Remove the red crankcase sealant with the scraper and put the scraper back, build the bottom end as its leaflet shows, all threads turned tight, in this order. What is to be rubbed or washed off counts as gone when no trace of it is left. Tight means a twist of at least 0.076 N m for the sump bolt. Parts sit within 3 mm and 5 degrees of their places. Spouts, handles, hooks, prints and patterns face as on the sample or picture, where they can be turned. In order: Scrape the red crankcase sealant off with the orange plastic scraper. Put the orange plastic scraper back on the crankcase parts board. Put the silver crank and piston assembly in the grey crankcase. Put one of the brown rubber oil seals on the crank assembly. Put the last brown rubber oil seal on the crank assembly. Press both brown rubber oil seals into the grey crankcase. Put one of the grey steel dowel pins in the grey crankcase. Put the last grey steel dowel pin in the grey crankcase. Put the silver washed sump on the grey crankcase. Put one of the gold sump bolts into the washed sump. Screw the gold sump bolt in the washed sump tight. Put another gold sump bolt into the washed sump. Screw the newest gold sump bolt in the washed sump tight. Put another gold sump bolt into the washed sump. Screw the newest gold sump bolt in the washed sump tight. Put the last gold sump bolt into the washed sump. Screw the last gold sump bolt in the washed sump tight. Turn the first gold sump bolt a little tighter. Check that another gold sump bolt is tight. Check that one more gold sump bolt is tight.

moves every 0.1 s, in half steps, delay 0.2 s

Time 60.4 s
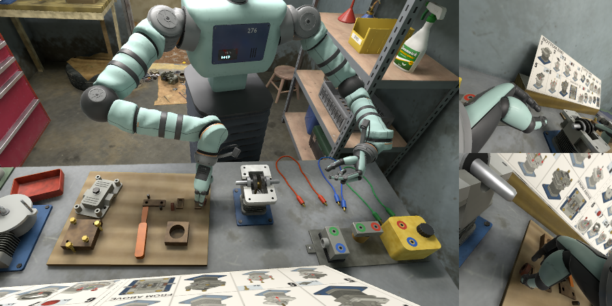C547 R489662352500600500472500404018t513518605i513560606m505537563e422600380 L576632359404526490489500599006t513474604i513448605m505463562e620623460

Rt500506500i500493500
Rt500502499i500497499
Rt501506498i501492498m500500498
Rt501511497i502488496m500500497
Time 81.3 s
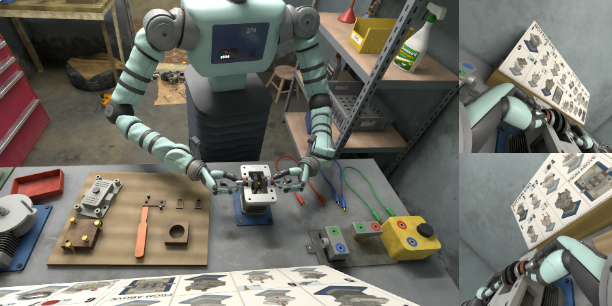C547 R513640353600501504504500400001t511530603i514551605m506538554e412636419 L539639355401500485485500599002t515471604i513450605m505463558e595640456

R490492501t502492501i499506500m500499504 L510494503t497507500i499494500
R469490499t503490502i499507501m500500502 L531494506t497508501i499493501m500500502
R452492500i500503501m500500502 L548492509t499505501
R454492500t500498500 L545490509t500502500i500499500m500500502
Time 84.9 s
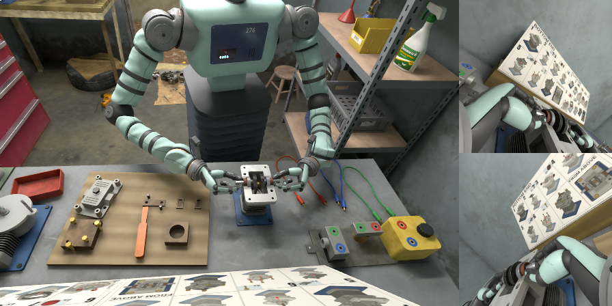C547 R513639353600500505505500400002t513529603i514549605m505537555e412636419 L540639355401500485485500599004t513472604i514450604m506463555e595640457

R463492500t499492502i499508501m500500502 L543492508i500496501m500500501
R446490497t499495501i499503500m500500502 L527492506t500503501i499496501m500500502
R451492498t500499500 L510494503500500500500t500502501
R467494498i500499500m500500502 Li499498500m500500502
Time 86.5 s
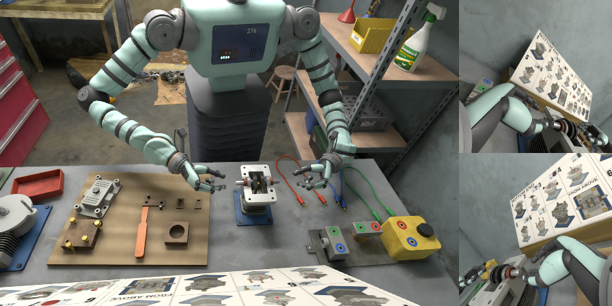C547 R500636352591542508510496401012t513522605i513557605m505537562e395610407 L559636357401509486486500599012t513478604i513444605m506463562e608634459

R488480505487490580500 L555482508502504485500
R489480508487490580500 L551484508502502485500
R492480509488490578500 L544486507501502487500
R495482509489490572500 L534488505500502491500
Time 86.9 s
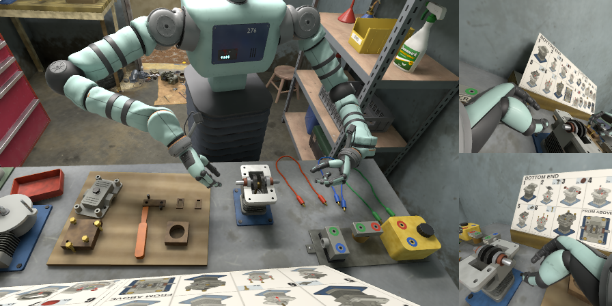C547 R496634352551586506519495402012t513522605i513557605m505537562e398586392 L571633359403521489489500599012t513478604i513444605m505463562e616627460

R498484508492492564500 L521490503501502494500
R499488506493494549500 L510494503
R500492504494496531500
R501496503497498514500
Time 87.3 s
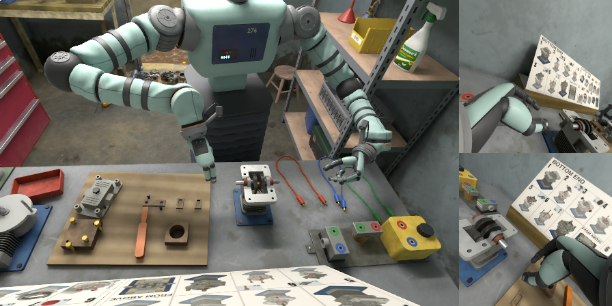C547 R494631353510599502526499403012t513522605i513557605m505537562e410579382 L576632359404526490490500600012t513478604i513444605m505463562e619623460

hold
hold
R499496502500500500500
hold
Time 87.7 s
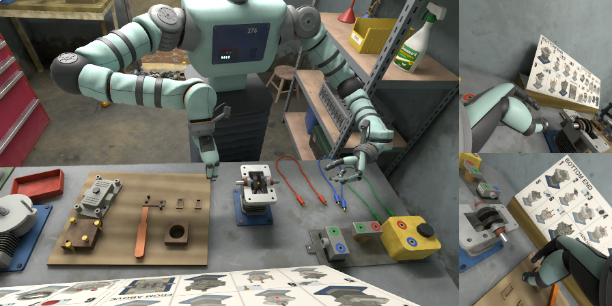C547 R493631353500600500527500404012t513522605i513557605m505537562e412579380 L576632359404526490490500600012t513478604i513444605m505463562e619624460

R501498503
L498496499
hold
hold
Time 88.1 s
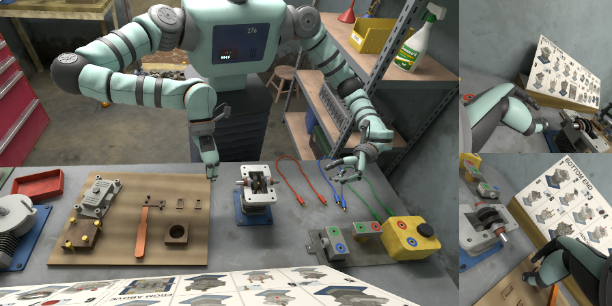C547 R494631353500600500527500404012t513522605i513557605m505537562e412579380 L576632359404526490490500600012t513478604i513444605m505463562e619623460

hold
Rt500499500i500502500
Rt500493501i500510501
Rt500481501i500521501
Rt500473499i500527499
Rt500474498i500523497
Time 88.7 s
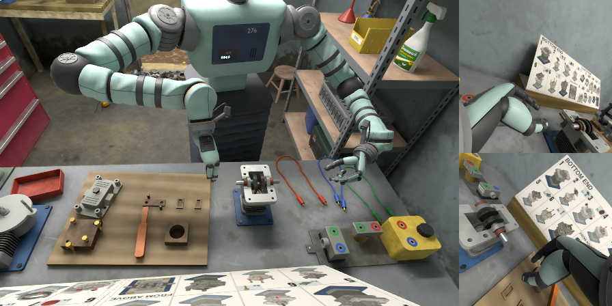C547 R494631353500600500527500404024t513515606i513566607m505537562e412579380 L576632359404526490490500600012t513478604i513444605m505463562e619623460

hold
hold
hold
hold
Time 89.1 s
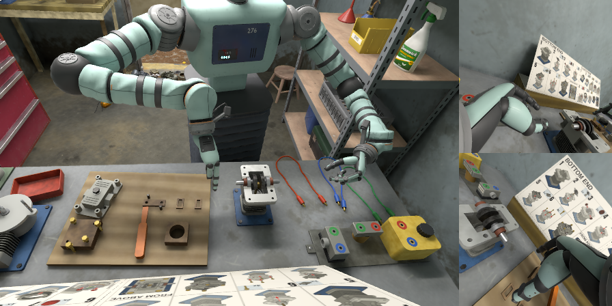C547 R494631353500600500527500404060t513490603i513589604m505537562e412579380 L576632359404526490490500600012t513478604i513444605m505463562e619623460

R487500499500494500500t500509500i500495501
R471504495500486500500t500513497i500490499
R448512491500478500500t500515490i500487493 L498498503
R429518488500468500500t500513487i500486486
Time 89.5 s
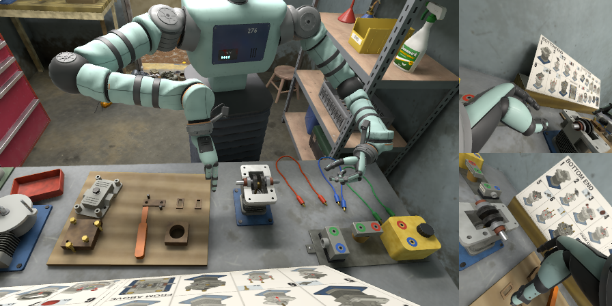C547 R489632352500600500534500406046t513500603i513581604m505537562e409579383 L576632359404526490490500600012t513478604i513444605m505463562e619623460

R415528484500460500500t500510490i500489489
R409536483500456500500t501511494i501490493
R412546485500454500500t501510498i501490498
R423554487501454498500t501511499i501490499
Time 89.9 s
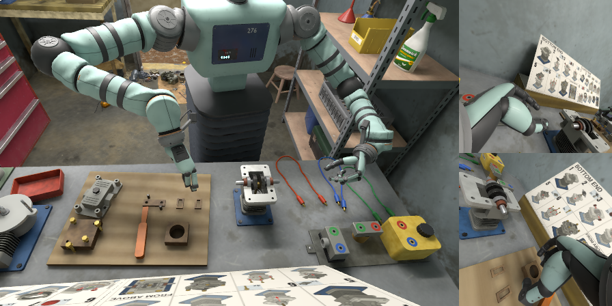C547 R473639349500600500557500418027t513512591i513567592m505537562e394574396 L576632359404526490490500600012t513478604i513444605m505463562e619624460

R438562488501456498500t500502500i500499500
R456562489498458499500t500501499i500499499m500500499
R475556495497466501500t500497500i501496500m499500500
R487544499497476501500t500501500i500495500
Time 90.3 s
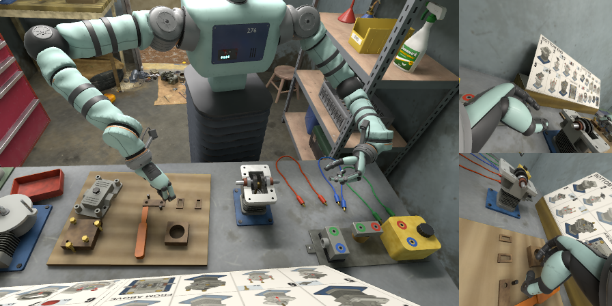C547 R458654346501600501583500444017t514519590i514561591m505537562e390574400 L576632359404526490490500600012t513478604i513444605m505463562e619624460

R495530502499486502500t500503501i500496501m500500501
R499516502t501504500
R503506504t501504500i500499500
Rt500501499i500497499m500500499
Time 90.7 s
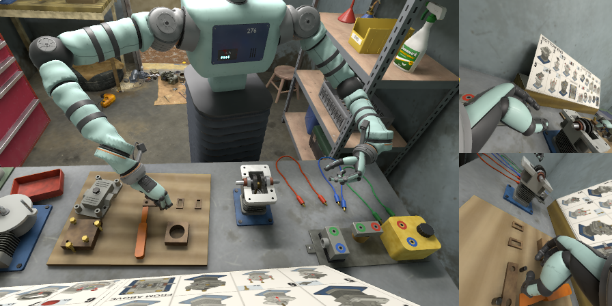C547 R457660345500600500587500451012t514521591i514556592m505537563e391579399 L576632359404526490490500600012t513478604i513444605m505463562e619624460

Ri500499500m500500499
Ri500498500
R499496502t500503499i500497499m500500499
Rt500501501i500501500m500500501
hold
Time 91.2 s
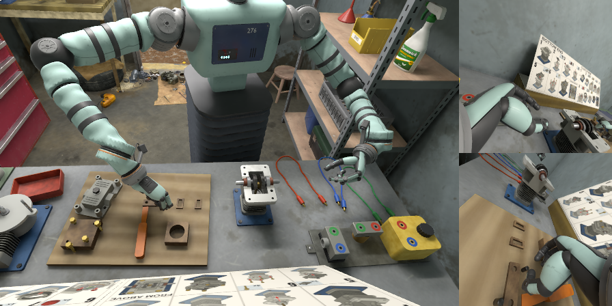C547 R457661346500600500587500451010t514523590i515554592m505537561e391579399 L576632359404526490490500600012t513478604i513444605m505463562e619624460

R501504503t500500501
R501510503
R502518501e507510492
R501522503t500503500i500497500e507510492
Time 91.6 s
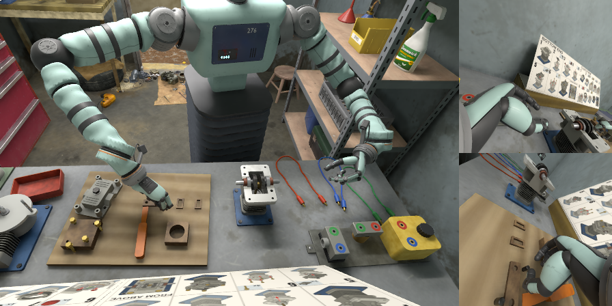C547 R457662346500600500587500451010t514524591i515555592m505537563e391580399 L576632359404526490490500600012t513478604i513444605m505463562e619624460

R499516502t501505500i501495500
R499508502
R501502503i500495500
Rt500501500i500495500
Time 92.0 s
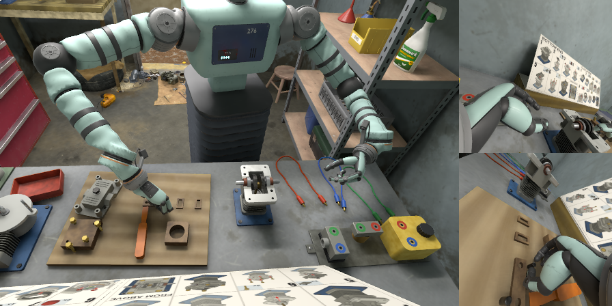C547 R457666345500600500587500451003t515528591i515551592m505537563e392582398 L576632359404526490490500600012t513478604i513444605m505463562e619624460

Rt500501500i501495500
Rt500502500i501495500
Rt500501500i500499500
Rt500501498i500498498m500500499
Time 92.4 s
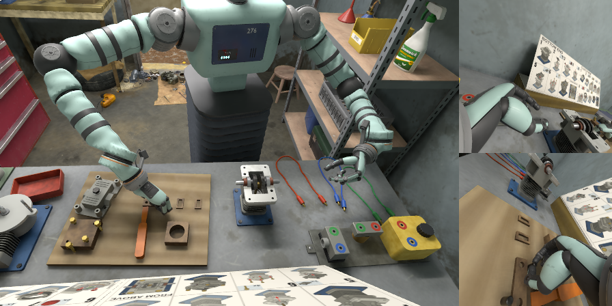C547 R457666345500600500587500451000t515529591i516547592m505537563e393582398 L576632359404526490490500600012t513478604i513444605m505463562e619624460

Rt500504497i500496497m500500498
Rt500506496i501494496m500500497
Ri501495497m500500497
Rt501506498i501495498m500500497
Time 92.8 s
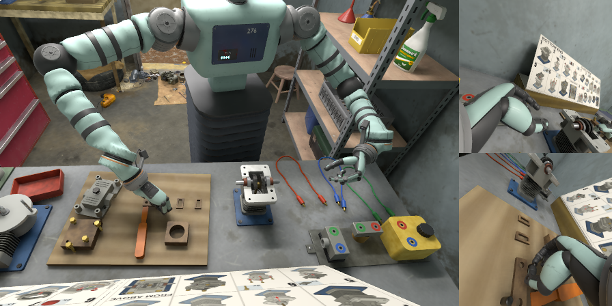C547 R457666345500600500587500451000t515530590i516546591m505537561e393582398 L576632359404526490490500600012t513478604i513444605m505463562e619624460

R502498501m500500497
hold
Rt501505498i501494497m500500497
R501496503
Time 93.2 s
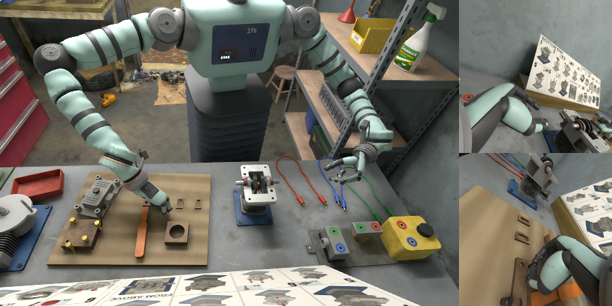C547 R457667345500600500587500451000t515530590i516546592m505537557e393582398 L576632359404526490490500600012t513478604i513444605m505463562e619624460

hold
Rm500500498
R501492503
R501486503
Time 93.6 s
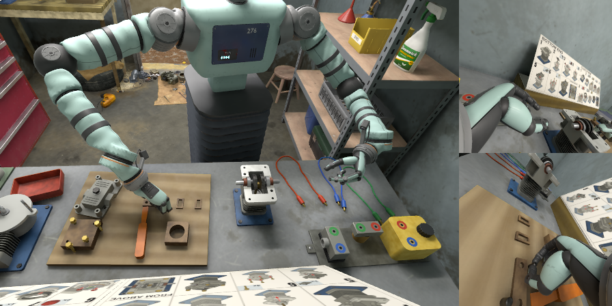C547 R457666345500600500587500451000t515530590i516546592m505537554e393582398 L576632359404526490490500600012t513478604i513444605m505463562e619624460

R503474502500498500500m500501499
R506458501500494500500
R517444503500490500500
R532432504500486500500
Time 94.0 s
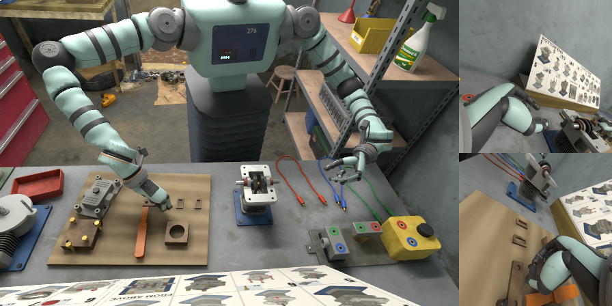C547 R458661345500600500588500453000t515530590i516546592m505537553e392579398 L576632359404526490490500600012t513478604i513444605m505463562e619624460

R549424502500482500500
R568426501500480500500
R585432504501480498500
R597440504501480498500
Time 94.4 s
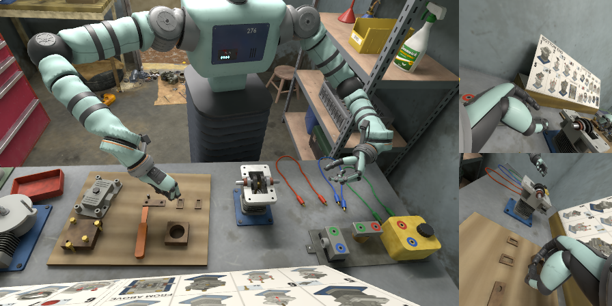C547 R471644346500600500594500466000t515530590i516546592m505538553e394575395 L576632359404526490490500600012t513478604i513444605m505463562e619624460

R604448503500480500500
R605456504500478500500e569504442
R609462506498478499500
R612466505498480499500
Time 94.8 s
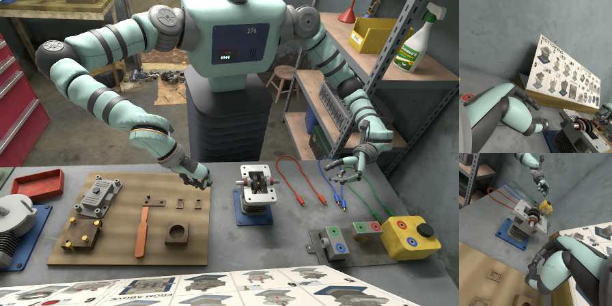C547 R494634346499600500598501482000t515530590i516546592m505538553e406576384 L576632359404526490490500600012t513478604i513444605m505463562e619624460

R613474503500480500500
R613480503500480500500 L499496502
R607490505498480499500
R598500505499480497500
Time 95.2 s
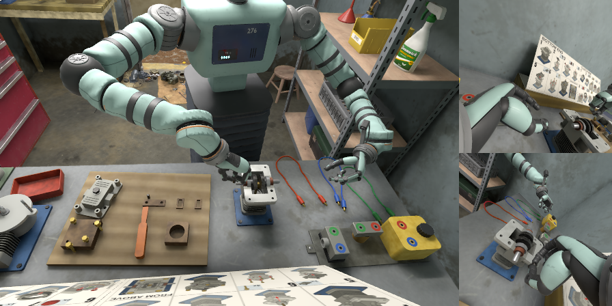C547 R519629347499600500600501498000t515530590i516546592m505538553e426578374 L576632359404526490490500600012t513478604i513444605m505463562e619624460

R580510504499484497500
R555522503498488499500
R531524501498492499500
R512518502
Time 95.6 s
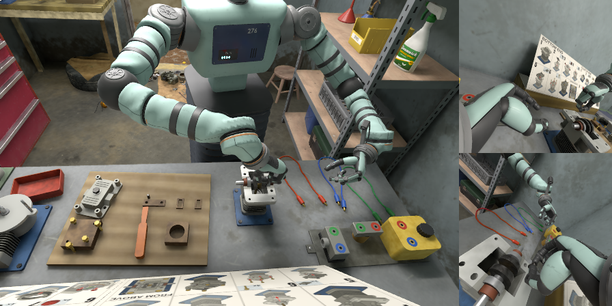C547 R535633347499600500600501509000t515530590i516546592m505538553e444582370 L576632359404526490490500600012t513478604i513444605m505463562e619624460

R501510503
R497504501
hold
hold
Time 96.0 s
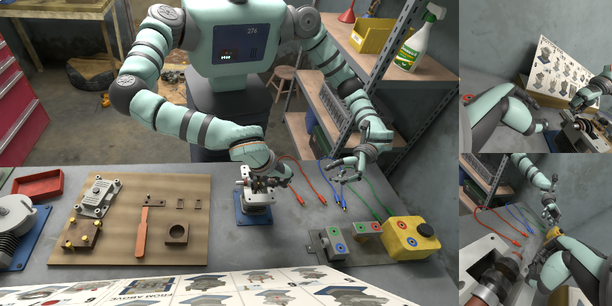C547 R536636347500600500600500510000t515530590i516546592m505538553e446584370 L576632359404526490490500600012t513478604i513444605m505463562e619624460

hold
hold
hold
R495496502
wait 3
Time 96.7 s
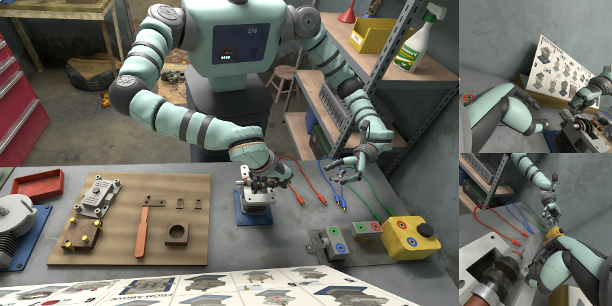C547 R535636347500600500600500510000t515530590i516546592m505538553e445584370 L576632359404526490490500600012t513478604i513444605m505463562e619624460

R499500502501498498500
R499502502503498495500
R497504501503500495500
R496506500503502495500
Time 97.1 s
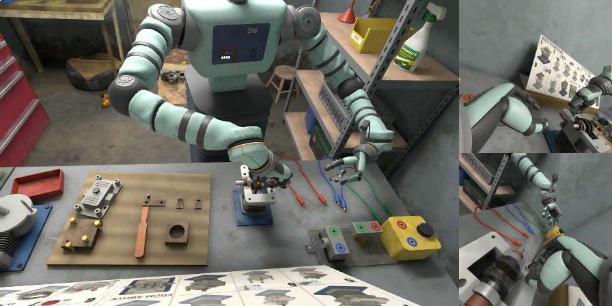C547 R536636347501600501599499511000t515530590i516546592m505538553e445586370 L576632359404526490490500600012t513478604i513444605m505463562e619624460

R497506501
R499506502
R499504502
R499502502
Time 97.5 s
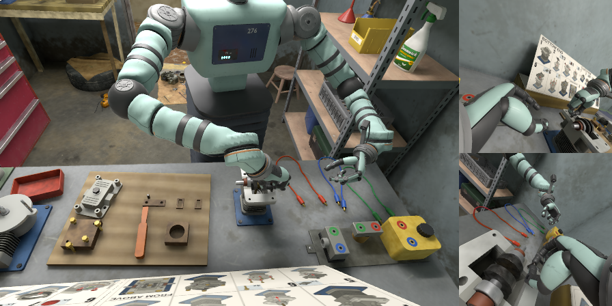C547 R535638347504600502599496510000t515530590i516546592m505538553e445588371 L576632359404526490490500600012t513478604i513444605m505463562e619624460

Re505496498
hold
hold
R498498503t501504499i501496498
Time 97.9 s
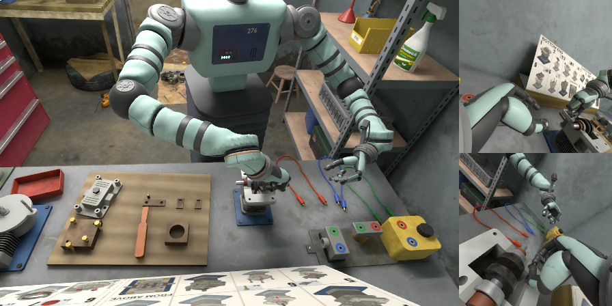C547 R536638347504600502599496510000t515530590i516546591m505538553e445587371 L576632359404526490490500600012t513478604i513444605m505463562e619624460

R498496503t500501499i500498499
Rt500499500i500501500
Rt500499500
R499492502t500498500i500502500
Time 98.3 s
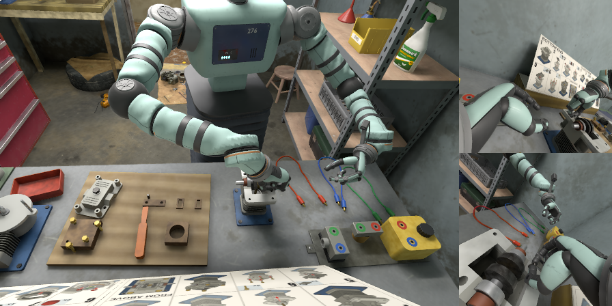C547 R536638347504600502599496510001t515529590i516547592m505538553e445587371 L576632359404526490490500600012t513478604i513444605m505463562e619624460

R499490502499500502500t500497500i499503500
R498486503498500503500t500496501i499504500
R498484503497500505500t500497500i499505500m500500502
R498486503t500499500m500499505
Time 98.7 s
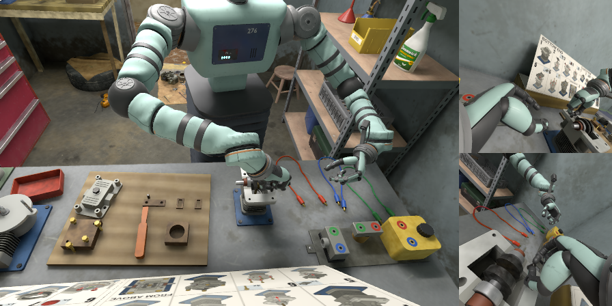C547 R536637347502600502599498510005t515526590i515549592m505538553e445585370 L576632359404526490490500600012t513478604i513444605m505463562e619624460

R498488503497500501500t500501500m500499506
Rm500499506
Rm500500504
R499496502t500502500i500497500m500500503
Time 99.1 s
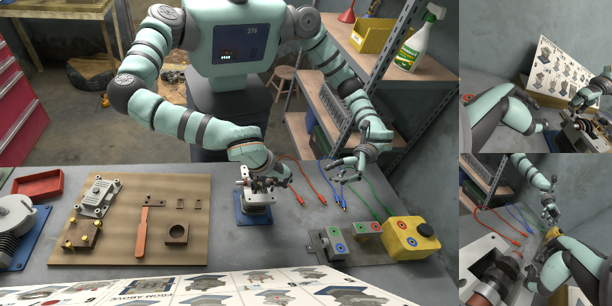C547 R535635347501600500600500510006t514526591i515553592m505536560e445584370 L576632359404526490490500600012t513478604i513444605m505463562e619624460

Rt500504500i501495500
Ri501495500
Rt500503500i501495500
Rt500503500i500495500
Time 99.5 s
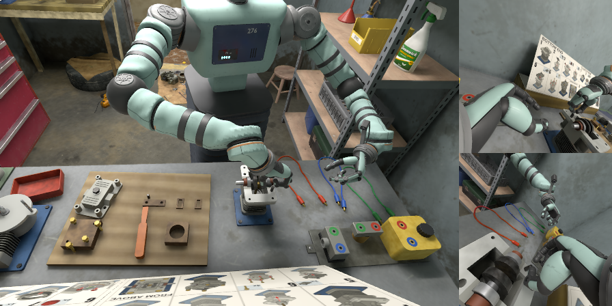C547 R535635347501600500600499510002t515529591i515549592m505536562e445584370 L576632359404526490490500600012t513478604i513444605m505463562e619624460

Ri500495500
Rt500503500i500496500
Rt500504500
Rt500504500i500498499
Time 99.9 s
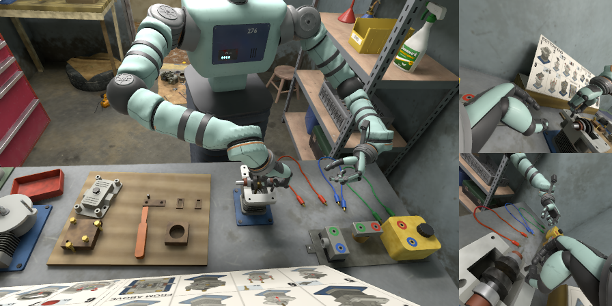C547 R535635347501600500600499510000t515532591i516544592m505536562e445584370 L576632359404526490490500600012t513478604i513444605m505463562e619624460

Rt500504500
R497498501t500501499i500497498
R497500501t501502498i501496498m500500498
R499504502
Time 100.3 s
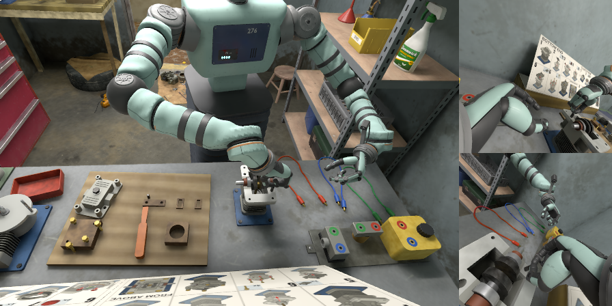C547 R535635347501600500600499510000t514534591i516543592m505536562e445584370 L576632359404526490490500600012t513478604i513444605m505463562e619624460

R498508503m500500497
R498512503t500502499
R499514502t501505497i501495497m500500498
R497516501499498502500t501509496i501492495m500500498
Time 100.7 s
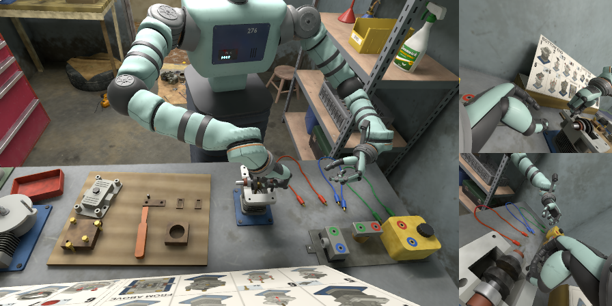C547 R535637347501600500600499510000t515533590i516542591m506536559e445585370 L576632359404526490490500600012t513478604i513444605m505463562e619624460

R497520501t501509496m500500497
R497522501
R497526501m500500497
R498530499
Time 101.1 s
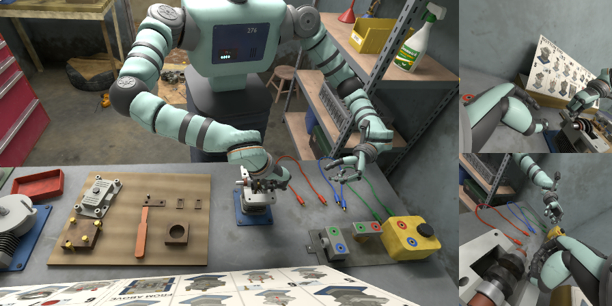C547 R535638347501600499599499510000t514534588i517541590m506536556e446586370 L576632359404526490490500600012t513478604i513444605m505463562e618624460

Rm500500498
Rm500501498
hold
hold
R497510498
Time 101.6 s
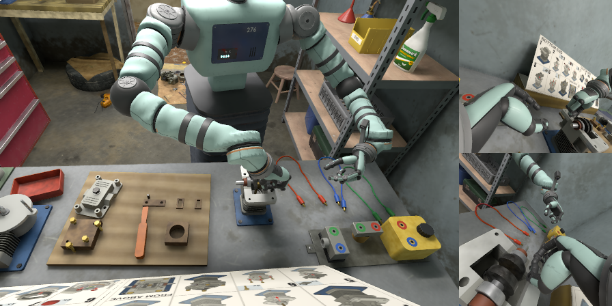C547 R536638347501600499599499510000t514533588i517541589m506537553e446586370 L576632359404526490490500600012t513478604i513444605m505463562e618624459

R497494498
R496486500
R492478502500502500500
R476468507500504500500t502508496i501492495
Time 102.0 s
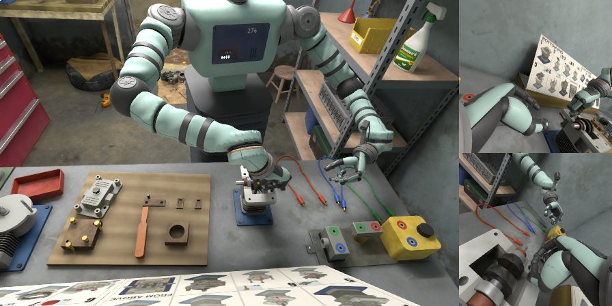C547 R535638347500600500599500511000t514535589i517542591m506537553e446585370 L577632358404526490490500600012t513478604i513444605m505463562e619624459

R456464510500504500500
R428468510500508500500t501503498i500496497m500500502
R404478508500510500500t501495500i499506500m500499506
R388490508500510500500t501489502i498513500m500499508e400480531
